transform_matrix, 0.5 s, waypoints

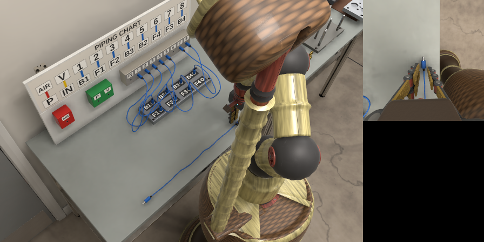R 339 -165 34, 1 -5 -100, -97 -23 0, 23. Base. Camera -272 497 1287, 48 -30 -83, -50 -87 2
matrix: 0.230 -0.973 0.008 0.339 -0.972 -0.230 -0.049 -0.165 0.049 0.003 -0.999 0.034; gripper: 0.023
base: 0.000 0.000 0.000

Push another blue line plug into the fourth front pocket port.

matrix: 0.232 -0.973 0.012 0.339 -0.972 -0.232 -0.047 -0.165 0.048 -0.001 -0.999 0.018
